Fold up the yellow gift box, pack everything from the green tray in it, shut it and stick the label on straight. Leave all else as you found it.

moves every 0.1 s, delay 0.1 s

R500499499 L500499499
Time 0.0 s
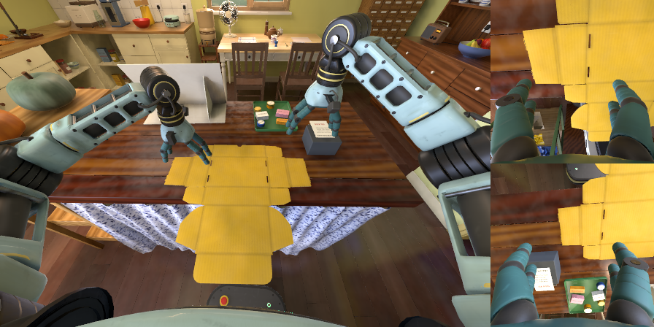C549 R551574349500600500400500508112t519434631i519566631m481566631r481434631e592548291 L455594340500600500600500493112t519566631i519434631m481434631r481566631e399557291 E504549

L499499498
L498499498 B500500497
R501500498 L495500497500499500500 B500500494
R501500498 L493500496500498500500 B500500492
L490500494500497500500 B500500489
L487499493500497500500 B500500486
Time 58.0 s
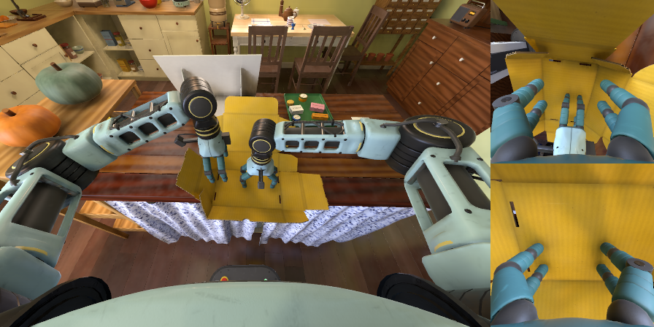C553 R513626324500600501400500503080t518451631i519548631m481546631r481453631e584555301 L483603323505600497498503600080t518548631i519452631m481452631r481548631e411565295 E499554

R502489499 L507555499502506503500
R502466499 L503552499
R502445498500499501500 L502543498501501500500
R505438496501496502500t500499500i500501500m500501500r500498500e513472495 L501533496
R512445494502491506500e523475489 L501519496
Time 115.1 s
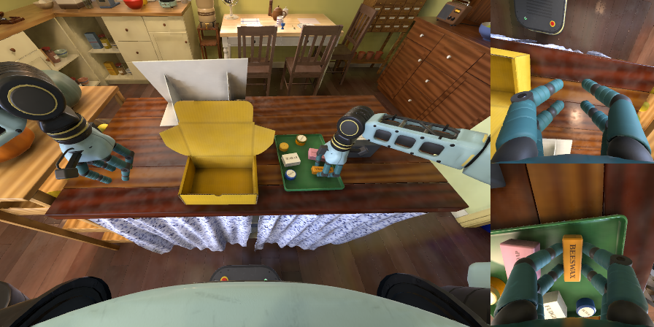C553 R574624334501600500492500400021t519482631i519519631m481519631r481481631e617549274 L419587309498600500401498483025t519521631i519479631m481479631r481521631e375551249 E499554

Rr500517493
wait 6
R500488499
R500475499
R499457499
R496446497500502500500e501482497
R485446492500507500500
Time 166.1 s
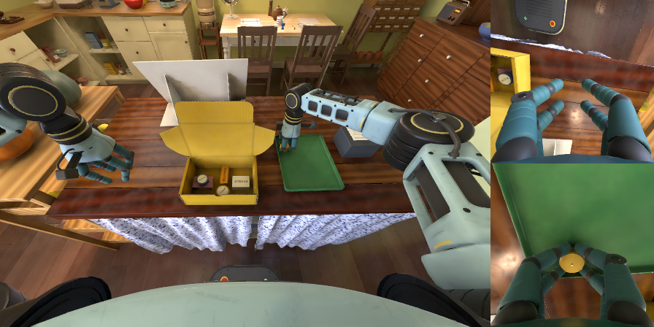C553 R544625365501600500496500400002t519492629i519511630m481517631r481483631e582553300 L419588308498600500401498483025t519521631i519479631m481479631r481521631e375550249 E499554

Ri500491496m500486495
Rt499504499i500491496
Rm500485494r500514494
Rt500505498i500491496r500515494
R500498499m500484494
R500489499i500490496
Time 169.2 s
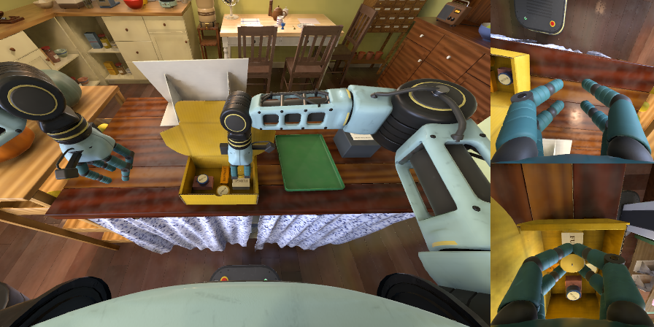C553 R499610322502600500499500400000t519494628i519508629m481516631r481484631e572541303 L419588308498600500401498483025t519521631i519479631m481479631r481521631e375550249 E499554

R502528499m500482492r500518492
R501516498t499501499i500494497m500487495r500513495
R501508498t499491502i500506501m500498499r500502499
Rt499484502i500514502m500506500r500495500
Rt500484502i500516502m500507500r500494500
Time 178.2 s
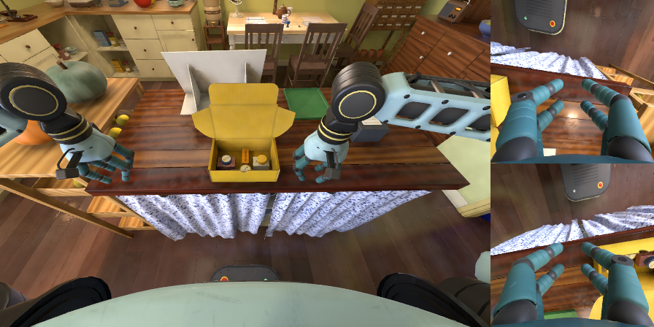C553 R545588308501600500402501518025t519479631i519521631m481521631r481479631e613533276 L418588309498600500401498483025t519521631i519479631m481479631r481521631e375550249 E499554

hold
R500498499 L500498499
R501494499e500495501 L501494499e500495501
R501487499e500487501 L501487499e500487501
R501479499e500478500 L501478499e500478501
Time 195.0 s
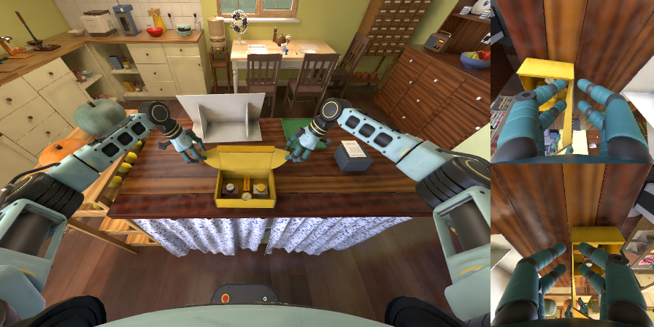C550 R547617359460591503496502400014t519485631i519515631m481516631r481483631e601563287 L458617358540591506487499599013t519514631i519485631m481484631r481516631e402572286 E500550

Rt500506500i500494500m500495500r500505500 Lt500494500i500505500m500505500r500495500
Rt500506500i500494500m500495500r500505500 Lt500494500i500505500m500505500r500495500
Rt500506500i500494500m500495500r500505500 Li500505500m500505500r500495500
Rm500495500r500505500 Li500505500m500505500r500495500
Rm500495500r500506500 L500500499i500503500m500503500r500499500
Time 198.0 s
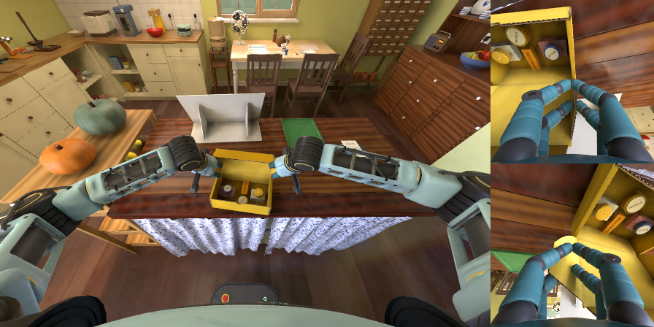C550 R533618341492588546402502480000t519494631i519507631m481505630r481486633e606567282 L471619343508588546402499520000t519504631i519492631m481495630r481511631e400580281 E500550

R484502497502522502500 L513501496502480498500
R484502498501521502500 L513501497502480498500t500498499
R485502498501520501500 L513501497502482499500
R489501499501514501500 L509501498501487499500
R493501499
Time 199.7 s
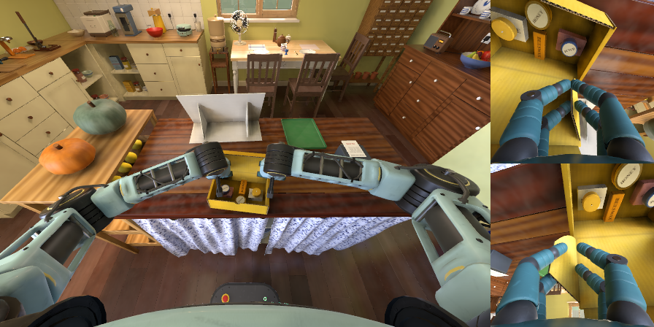C550 R526619340508587550402498519012t519486631i519514631m481512631r481484632e594571290 L478620341494587549401502484000t519504631i519491630m481494630r481510631e412585285 E500550

R510498493500488498500i500499500
R512497491500485498500r500505498
R512497491500483497500r500505498
R511498493500482497500t500501500i500499500r500505498
R509499495500482498500
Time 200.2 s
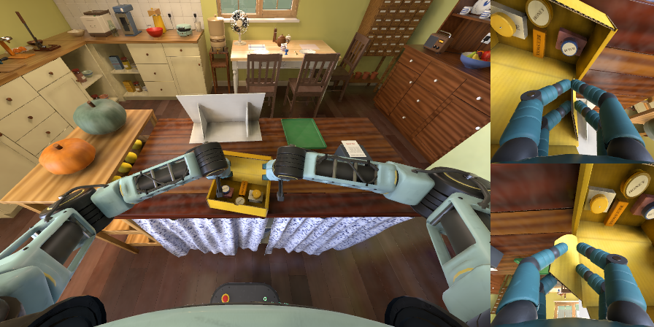C550 R529619338502586551400501502011t519486631i519514631m481513631r481487631e601569286 L478620341494587549401502485000t519504631i519491630m481494630r481510631e412585285 E500550

R508499497500482498500
R508499497500482498500
R508499497500481498500r500503500 Lt500499499
R508499497500481498500
R507499497500481498500r500502500
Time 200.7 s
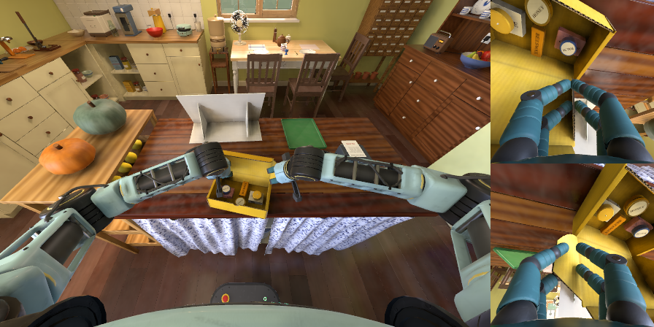C550 R533618337491586549403504474009t519488631i519513631m481513631r481488630e609566280 L478620341494587549401502485000t519504631i519491630m481494630r481510631e412585285 E500550

R506499497500484498500 Lt500498499
hold
hold
R500500499500499500500t499498500
hold
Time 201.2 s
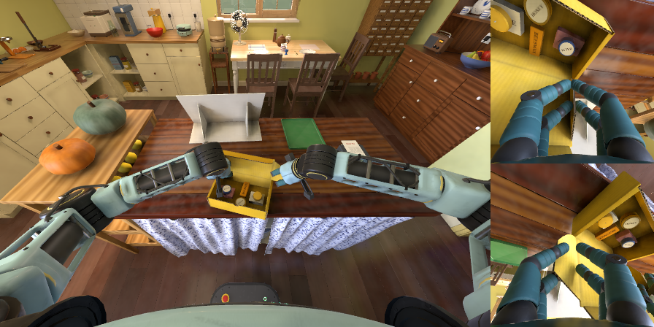C550 R535618336483587547411506456008t519488631i519513631m481513631r481487631e613564276 L478620341494587549401502485000t519505630i519491630m481494630r481510631e412585286 E500550

hold
hold
Rt500492501i500505500m500505500r500498499 L494499499501510500500
R500499499t500489501i500507500m500507500r500494499 L487499499501520500500
R503498500500501499500t500488500r500494498 L482499500501527501500
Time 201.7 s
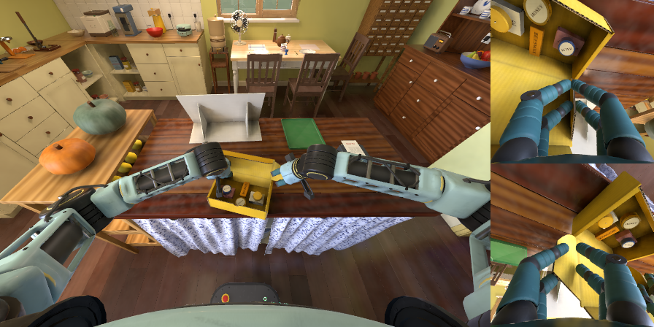C550 R535618336483587547411506455010t518487631i519514631m481514631r481486631e613564276 L478620341495587549401502487000t519505630i519491630m481494630r481510631e410585285 E500550

R506496500500501498500t500491500r500495499 L481499500501529501500
R509490498500495498500r500497499 L481499502501529502500
R511485495500488498500t500497500i500499500m500499500r500499500 L482499504501529502500
R513482492500483498500t500507498i500491497m500491497r500509498 L483499505501529503500
R514482491499481498500t500516496i500479492m500479492r500521493 L483499507501529503500
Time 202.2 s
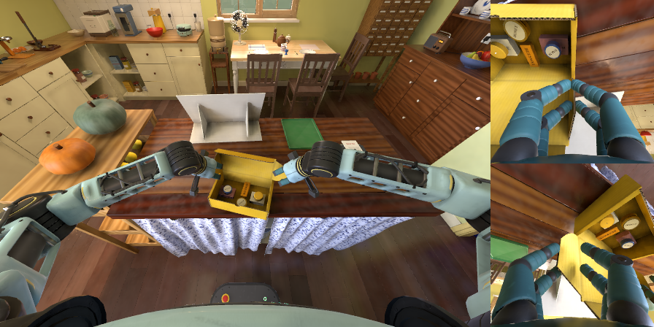C550 R538616336482587546413508451029t518475631i519520631m481520631r481479630e615562274 L471620342515586548405499530000t519505630i519491630m481493630r481509631e397579277 E500550

R513481491499480498500t500524491i500469484m500469484r500532485 L484499508501529503500
R513481491499480497500t500499501i500503501m500503501r500499501 L485499509501527503500r500495498
R512481491500480497500t500491504i500517506m500515505r500486505 L489498506501519502500t500502500i500500499m500500499r500498499
R512482491499481498500 L493497502501510501500t500510501i500493501m500493501r500505500
R508487493499487499500 L492487496500506501500t500515501i500489501m500489501r500510500
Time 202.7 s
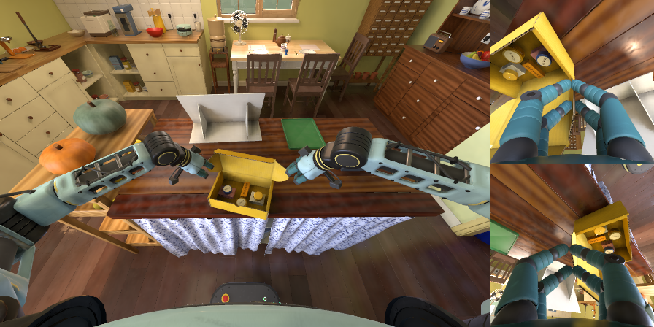C550 R544608332473588538432510428008t518484629i519508628m481510628r481490628e621557266 L464619346529587540424495565000t519505630i519491630m481493631r481509631e390574273 E500550

L489476491500506501500i500489501m500489500r500510500
L486472488499502501500m500493500
L484477488497496501500i500497500r500503500
L487487489495488501500
L490495491494483501500t500503500i500497500m500496500r500503500
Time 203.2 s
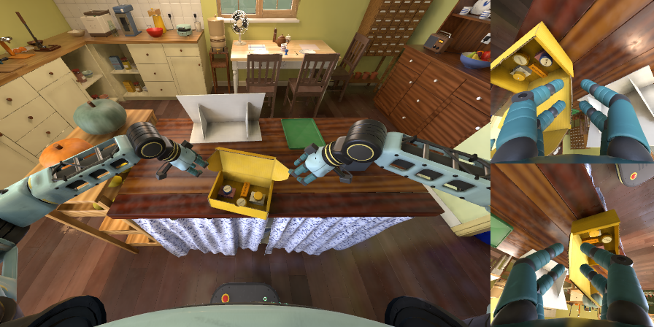C550 R546604331470589534441510420023t518480631i519519631m481520631r481480631e622556264 L459611343530587538428495569024t519520631i519480631m481482631r481519631e387569270 E500550

L491502492492477502500t500502500i500498500
L492507491491473502500m500497500e505500508
Re500496501 L498516489491471502500
L507525488492473502500
L517532488494481501500
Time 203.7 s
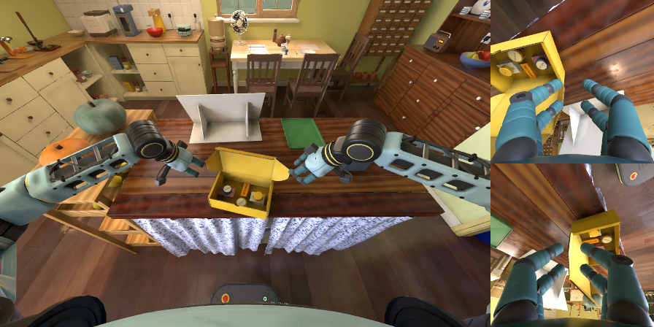C550 R546604331470589534441510420023t518480631i519519631m481520631r481480631e622555264 L455613339515592536409499541028t519522631i519478631m481478631r481522631e387569272 E500550

L526535489
L530536490
L529534491
L520524493
L510511496501500500500
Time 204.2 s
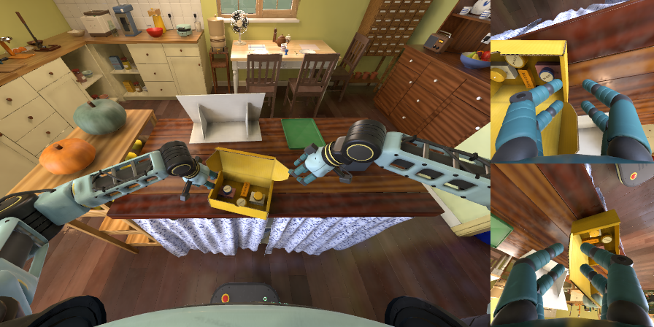C550 R546605331470589534441510420023t518480631i519519631m481520631r481480631e622555264 L465628335509594532403500525028t519522631i519478631m481478631r481522631e395577277 E500550

hold
hold
hold
hold
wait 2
R499500499 L499500500
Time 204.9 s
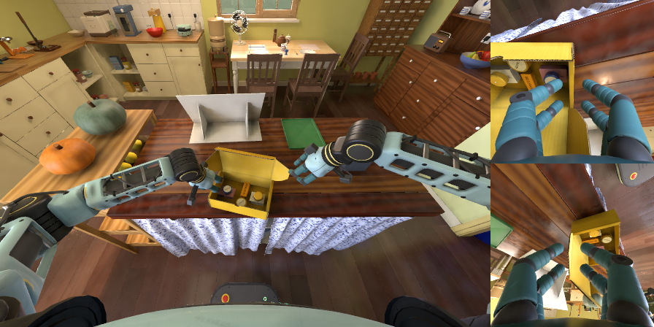C550 R546605331470589534441510420023t518480631i519519631m481520631r481480631e622555264 L468631334509594533403500525028t519522631i519478631m481478631r481522631e397579278 E500550

hold
hold
hold
L500512498
L501524498
L501534498
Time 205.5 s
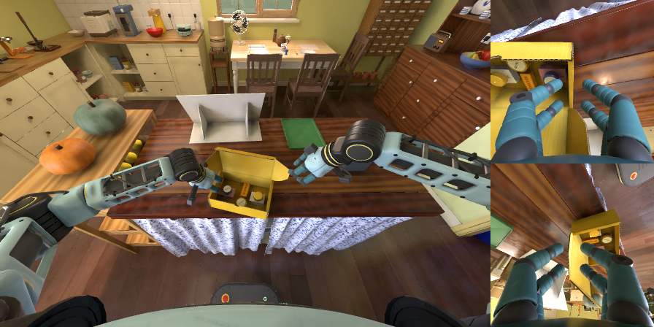C550 R545605331470589534441510420023t518480631i519519631m481520631r481480631e622555264 L468632335509594533403500525028t519522631i519478631m481478631r481522631e397579278 E500550

L501534497
L500523498
L500511498
hold
Lt500494500i500505500m500505500r500495500
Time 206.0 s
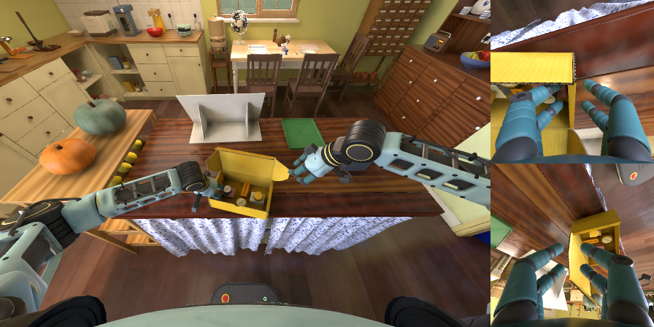C550 R545605331470589534441510420023t518480631i519519631m481520631r481480631e622555264 L468644334508594533403500525028t519522631i519478631m481478631r481522631e399584276 E500550

hold
Lt500494500i500505500m500505500r500495500
Lt500494500i500505500m500505500r500495500
Lt500494500i500505500m500505500r500495500
Lt500494500i500505500m500505500r500495500
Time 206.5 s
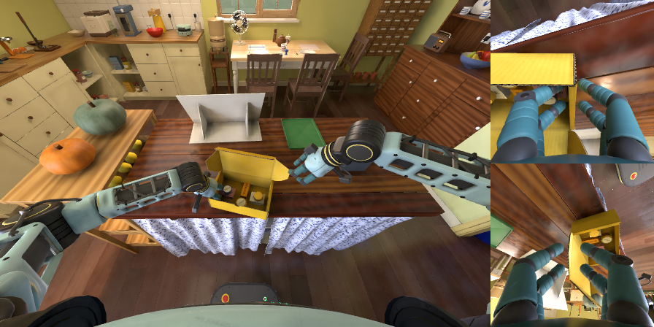C550 R545605331470589534441510420023t518480631i519519631m481520631r481480631e622555264 L468644334509594533403500525016t519515631i519483631m481483631r481516631e399584276 E500550

Lt500494500i500505500m500505500r500495500
Lt500499499i500505500m500505500r500495500
Lt500500499i500501500m500503500r500495500
Lt500492496i500509496m500509496r500492496
Lt500480490i500525486m500524486r500476486
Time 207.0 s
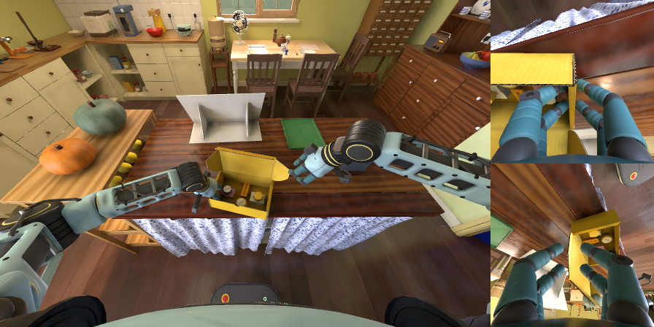C550 R545605331470589534441510420023t518480631i519519631m481520631r481480631e622555264 L468644334509594533403500525008t519511631i519488632m481488632r481511632e399584276 E500550

Lt500471483i500537473m500537473r500464473
R501499501500499500500 L500499499500499500500t500470481i500540469m500540469r500461470
R508499513497494500500 L502498500500496500500t500471482i500539470m500539470r500462471
R515499526495489501500 L504498501500493500500r500463471
R514499533495487501500 L506498502500490500500
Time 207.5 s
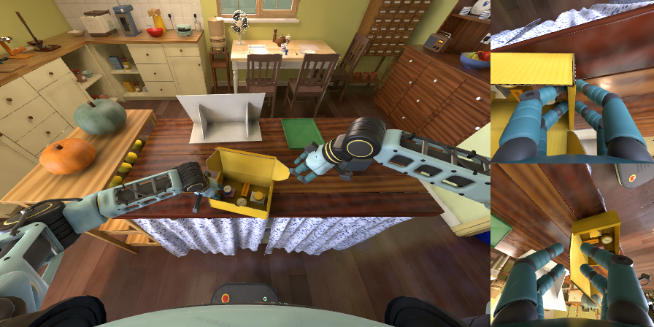C550 R547605333468590531444509418023t518480631i519520631m481520631r481480631e622555265 L469644334508594533403500523003t519508630i519490630m481490631r481509630e399584277 E500550

R510499534497488501500 L506499502500489500500t500472482
R505498533500489500500 L507499502500489500500
R503499531501490500500 L507499501500489500500
R501499530501490500500 L507498501500489500500
R501499528501490500500 L507499501500489500500
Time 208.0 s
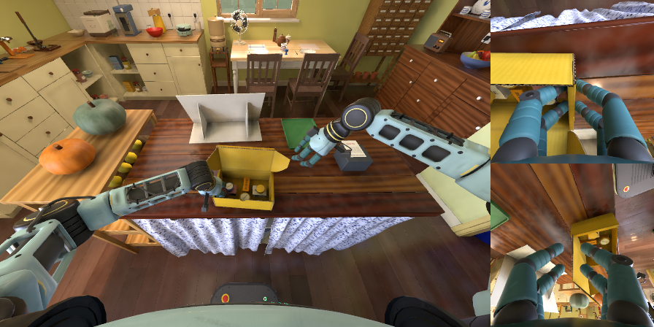C550 R551605348463590521460505409023t518480631i519520631m481520631r481480631e616556273 L472644335502594534400500507003t519508630i519490630m481490631r481509630e403586279 E500550

R501499519 L505501501
R500499509 L503503500
hold
hold
hold
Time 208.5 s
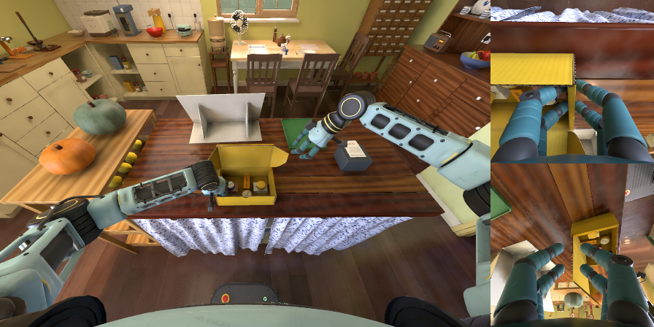C550 R551604355461590519467505406023t518480631i519520631m481520631r481480631e612557278 L473644336500594534400500499003t518508630i519490630m481490631r481509630e407588280 E500550

hold
R497510501
R493520503499501499500
R490525503
R489524503
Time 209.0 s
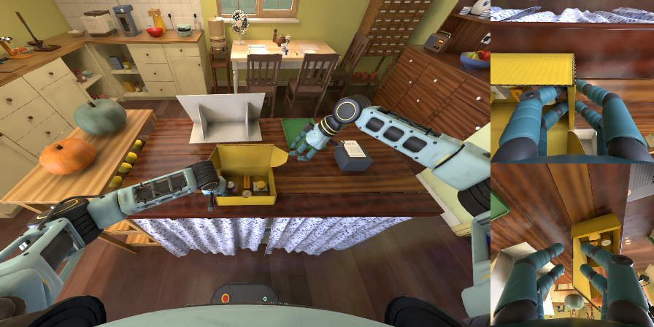C550 R550609355462591518466505406023t518480631i519520631m481520631r481480631e611558279 L473644336499594534400500499003t518508630i519490630m481490631r481509630e407588280 E500550

R490522503e492506507
R491519503t500505500i500495500m500496500r500505500
R494512502
Rt500505500i500495500m500496500r500505500
Rt500505500i500495500m500496500r500505500
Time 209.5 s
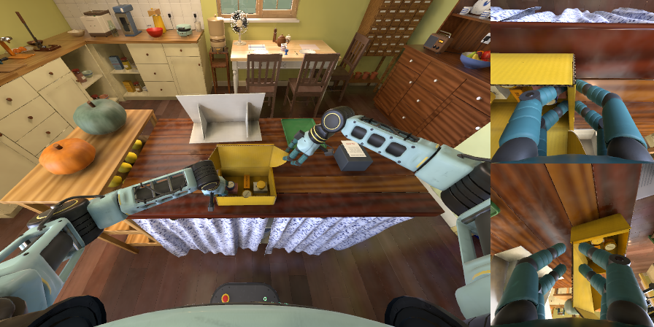C550 R546617357462591518466504406015t518484631i519516631m481517631r481484631e608561282 L473644336500594534400500499003t518508630i519490630m481490631r481509630e407588280 E500550

Rt500505500i500495500m500496500r500505500
Rt500505500i500495500m500496500r500505500
R500500499t500505500i500495500m500496500r500505500 Lt500472483m500539469
Rt500505500i500495500m500496500r500505500
Rt500505500i500495500m500496500r500505500
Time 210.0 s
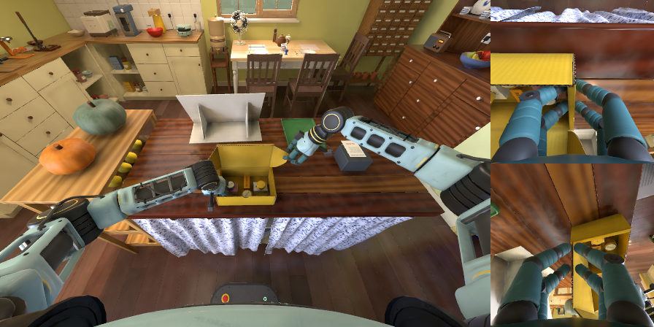C550 R546617357462591518466505406002t518491631i519509631m481512631r481490631e608561282 L473644336500594534400500499003t518508630i519490630m481490631r481509630e407588280 E500550

Rt500504500i500495500m500496500r500505500
R500499498500501500500m500496500
R498500494500508501500t500503499i500496498m500497499r500504498
R495500489500515501500t500504498i500495497m500496498r500505497
R493501486501520501500
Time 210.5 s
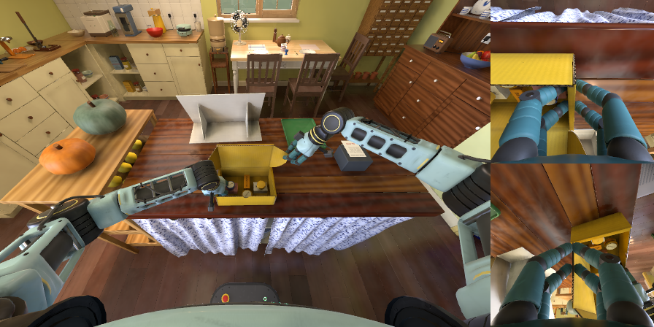C550 R546617356463591520461505408000t518494632i519507632m481509631r481493632e608561282 L473644336500594534400500499003t518508630i519490630m481490631r481509630e407588280 E500550

R492500486501522501500m500496498
R491500486501522502500
R490500486500522502500
R489500487500522502500
R488500488500523502500
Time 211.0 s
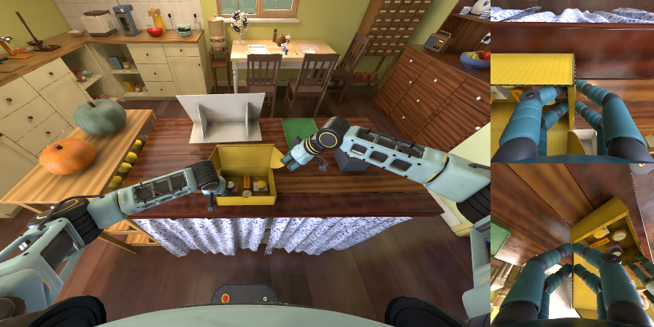C550 R542618351470590533433504426000t518495631i519507631m481509631r481493631e612561278 L473644336499594534400500499003t518508630i519490630m481490631r481509630e407588280 E500550

R488500489501523502500t500502499e497498504
R487500490501523501500e494500507
R487500490500522501500
R486500491500522501500
R485500492500522502500
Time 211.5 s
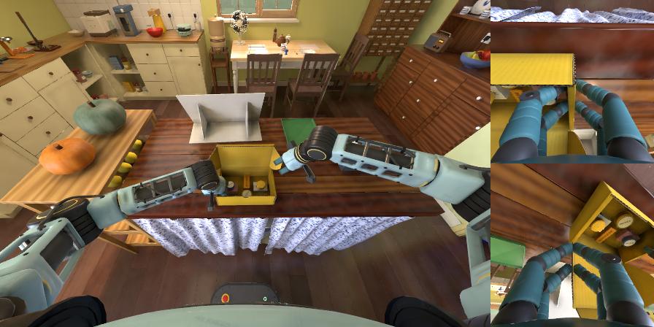C550 R538618347481589542411503454000t518494631i519507631m481508631r481493631e610561279 L473644336499594534400500499003t518508630i519490630m481490631r481509630e407588280 E500550

R484500493501522502500i500496498
R484500494501523502500 Lt500473484
R485500495500523501500
R484500496500523501500
R484500497500522501500
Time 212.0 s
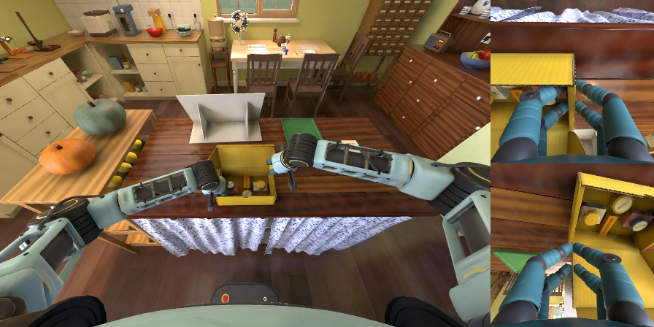C550 R532618345494588547401501487000t518494631i519507631m481508631r481492631e604564285 L473644336499594534400500499003t518508630i519490630m481490631r481509630e407588280 E500550

R484500499501522502500
R484500500501522502500
R484500500501523502500
R484500501500523502500t500502499e471503515
R485499502500523502500
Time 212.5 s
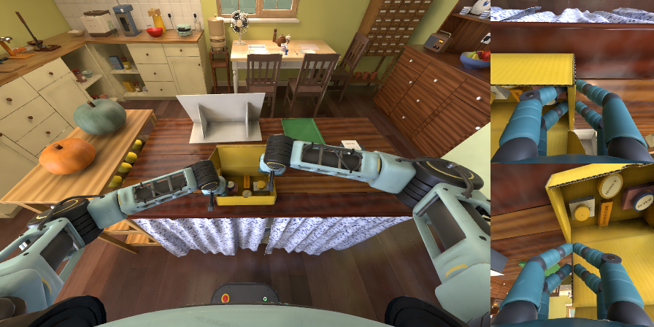C550 R525618345508588547402498521000t518494631i519507631m481508631r481493631e593567292 L473644336499594534400500499003t518508630i519490630m481490631r481509630e407588280 E500550

R487499503500519501500i500496498
R496500500500506500500
R506500497500490499500
R513500494500479498500
R516500494500477498500t500501499 Li500539469m500540468
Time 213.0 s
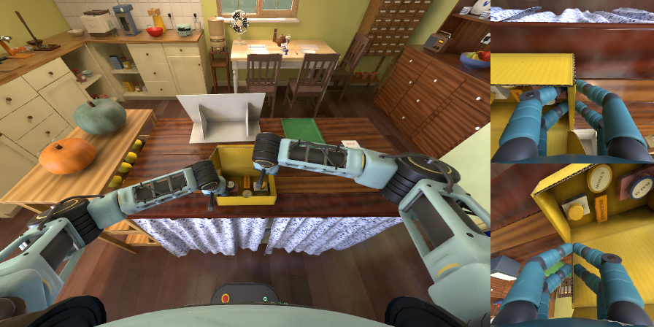C550 R523618345513588546405497531000t518494631i519507631m481508631r481493631e587568295 L474644336500594534400500499003t518508630i519490630m481490631r481509630e407588280 E500550

R511500496500483499500
hold
Rt500502499
hold
hold
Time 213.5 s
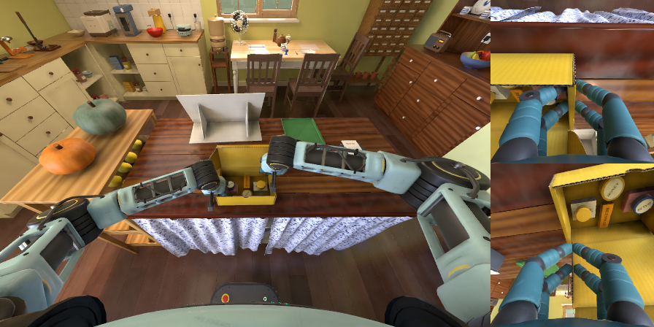C550 R526618344505588548401498513000t518494631i519507630m481508631r481493631e595566291 L473644336500594534400500499003t518508630i519490630m481490631r481509630e407588280 E500550

R504499499500493499500
R509499499500486498500 Lt500479489i500532479m500532478r500470480
R512499499500481498500 Lt500493497i500512495m500512495r500489495
R513499499500480499500 L499499499t500501500i500499500m500499500r500501500
R513499500500480499500 L499484499t500503500i500497500m500497500r500503500
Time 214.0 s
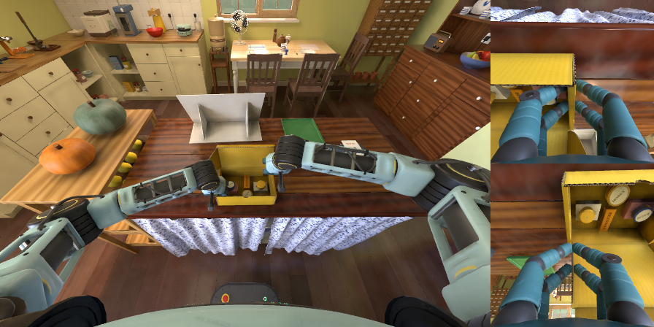C550 R529618344499588548400500497000t518494631i519507630m481509631r481493631e599565289 L473644336500594534400500499004t518509631i519489631m481489631r481510630e407588280 E500550

R513499501500480498500 L499466499t500505500i500495500m500495500r500505500
R513499502500480498500 L496452499501502499500t500511500i500489500m500490500r500511500
R512499501500481499500 L491447499501505498500t500508500i500493500m500494500r500507500
R508499501500487499500 L481445500500510496500i500496500m500496500r500505500
L474444502501516495500m500499500
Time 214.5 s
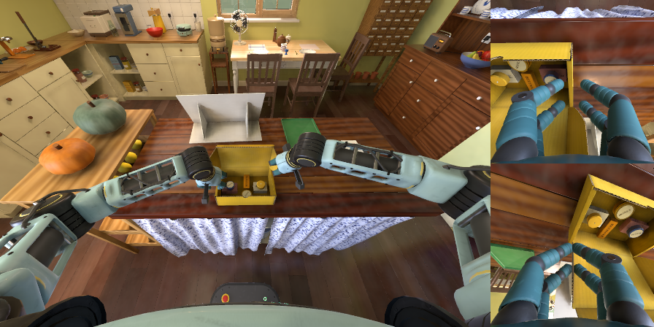C550 R535618345486588546405502468000t518494631i519507630m481509631r481493631e607563282 L471628336502594535400502503024t518520631i519480631m481481631r481519631e404583281 E500550

L471447504503522496500e467468485
L474453506506528498500
L485468509510531502500
L496483511513531505500
L501493508511522505500
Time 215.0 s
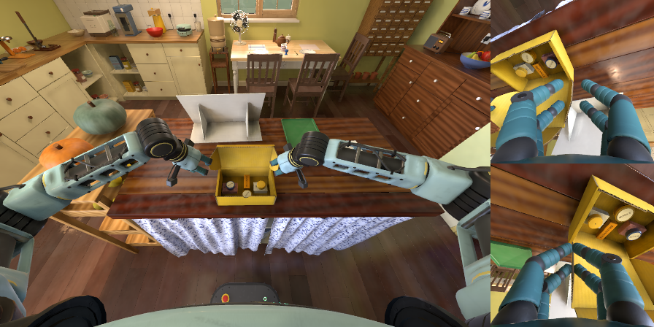C550 R535618346486588545407503465000t518494631i519507630m481509631r481493631e609563281 L462608339518591538408502539025t518520631i519480631m481480631r481520631e391571275 E500550

L502498504
hold
L500500499
hold
L500501499500500500500
L501507504500502500500
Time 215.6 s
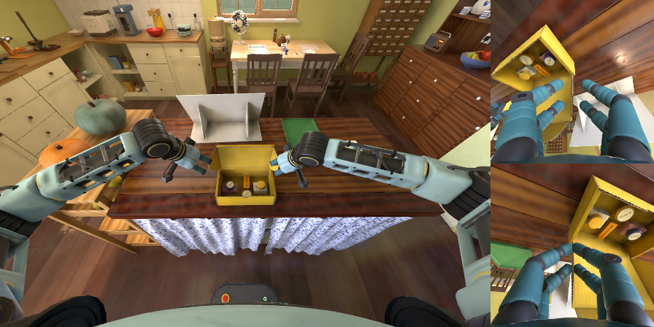C550 R535618346486588545406503465000t518494631i519507630m481509631r481493631e608563281 L463607341521588542415496552025t518520631i519480631m481480631r481520631e390571274 E500550

L502515510499504500500
L503519512499504500500
L504520511
L505518509
L504517507
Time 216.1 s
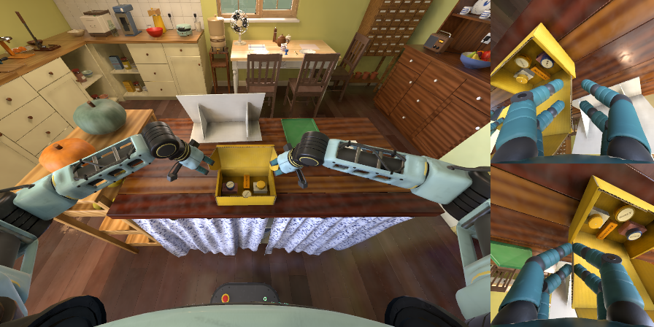C550 R535618345486588545406503465000t518494631i519507630m481509631r481493631e608563281 L464614346523589540417496556025t518520631i519480631m481480631r481520631e392573275 E500550

L503512504
hold
hold
Lt500495500i500505500m500505500r500496500
hold
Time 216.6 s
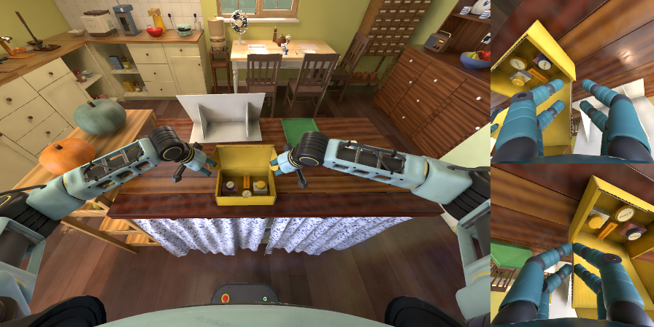C550 R535618345486588545406503465000t518494631i519507630m481509631r481493631e608563281 L465618347523589540417496556024t518520631i519480631m481480631r481520631e394575276 E500550

Lt500495500m500505500
Lt500495500i500505500m500505500r500496500
Lt500495500i500505500m500505500r500496500
Lt500495500m500505500
Lt500495500i500505500m500505500r500496500
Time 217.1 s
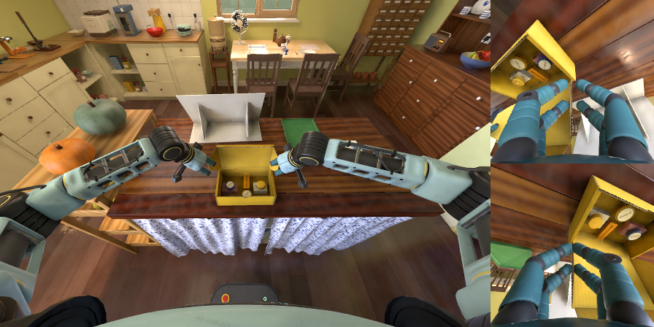C550 R535618345486588545406503465000t518494631i519507630m481509631r481493631e608563281 L465618347523589540417496556009t518512631i519487631m481488631r481514631e394575276 E500550

Lt500495500i500505500m500505500r500496500
Lt500495500m500505500
Lt500496500i500505500m500505500r500496500
L500499498500499500500t500497500i500504500m500502500r500496500
R500500498500501500500 L504500496500493500500t500497499i500504498m500505498r500496499
